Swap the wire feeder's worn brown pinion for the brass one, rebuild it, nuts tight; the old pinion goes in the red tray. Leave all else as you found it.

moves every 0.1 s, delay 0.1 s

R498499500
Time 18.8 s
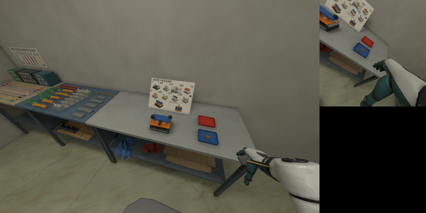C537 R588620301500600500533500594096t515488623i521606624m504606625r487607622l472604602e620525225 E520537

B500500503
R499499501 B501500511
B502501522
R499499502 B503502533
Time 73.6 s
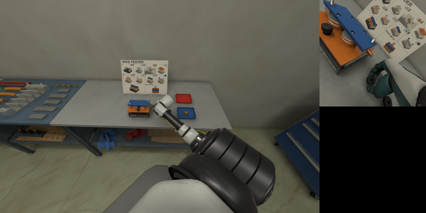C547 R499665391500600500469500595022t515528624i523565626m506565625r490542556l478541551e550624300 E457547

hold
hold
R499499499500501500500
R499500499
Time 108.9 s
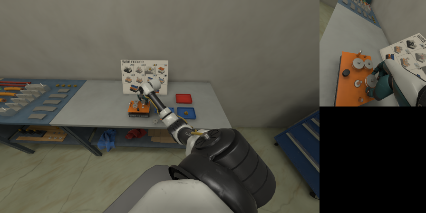C547 R468647399500600500420500560022t515521625i515573625m507543574r490540566l479539560e524616316 E457547

Rt501505499i501495499l500500499
Rt501511498i501490498m500500497r500500497l500500497
Rt501515497i501486498l501500497
Rm500500497r500500497
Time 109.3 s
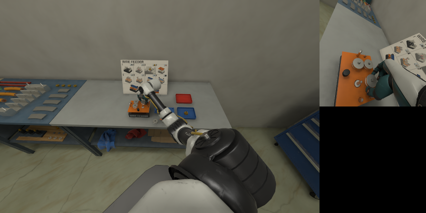C547 R468647398500600500420500560020t515522624i515572625m507543573r490540565l478539559e524616316 E457547

R500493499t501515497i502486497m500500497r500500497l501501498
R500486499m500500497l501500498
R500476499m500500497r500500497l500500498
R500467499m500500497r500500497l500500498
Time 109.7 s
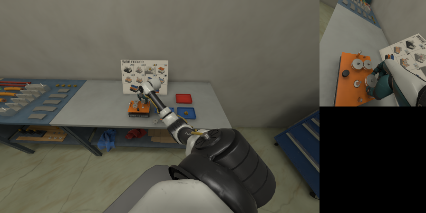C547 R468645399500600500420500560019t515523624i515571625m507543569r490540561l479540555e524616317 E457547

R505471505500503500500
R512484515500509500500m500500497r500501498l500501498
R520506526500515500500
R526525536500520500500
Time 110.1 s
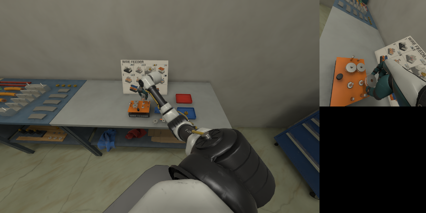C547 R470636402500600500423500564019t515523624i515571625m507543565r490540558l479540553e524613321 E457547

R527540536500519500500m500501499r499501499l500501499
R521546527501515500500
R512545515501509500500
R504539505501504500500m500501499r500501499
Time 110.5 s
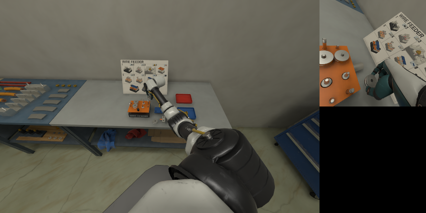C547 R480651415500600499442501581020t515523624i515571625m507544563r490541557l478541552e523610322 E457547

R500527500
R500517498
R500508498
R500502498
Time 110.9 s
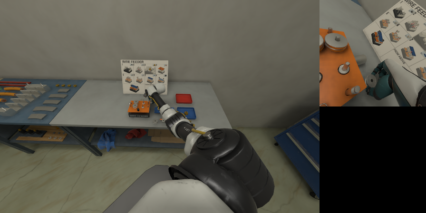C547 R481664417500600499445500583020t515523624i515571625m507545562r490542556l478542551e521610322 E457547

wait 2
Rt501508499i500493499
R500498498t500499500i500499500
R500496498t500498500i500502500
R500495498t500496500i500504500
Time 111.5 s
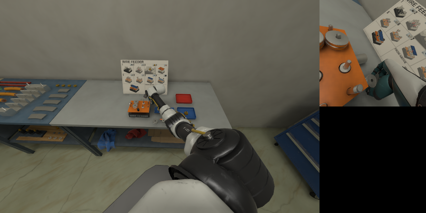C547 R481665418500600500445500583022t514522625i515572625m507545562r490542556l478542551e520610322 E457547

R500488499
R500479498t500497500m500500501r500500501l500500501
R497465495m500499505r500500503
R492454491500498500500m500499506r500499503l501498505
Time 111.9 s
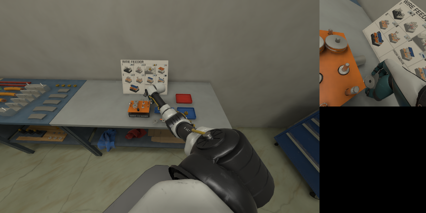C547 R481661417500600500445500583027t514518625i515575625m507545563r490542556l478542552e522610322 E457547

R481447481500493500500t501500500m500500506r500498507l500499504
R471449469500489500500m500500506r500499505l500499502
R462462459500486500500m500500505r500500504l500500502
R457475455499485500500r500500502
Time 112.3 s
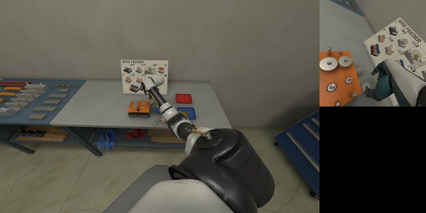C547 R474641410500600501438499579028t515517625i515575625m507544570r490540563l478540556e522612321 E457547

R457490456499485500500r500500502
R461499461499486500500m500500501l500500502
R473502471499490500500
R484499482500494500500
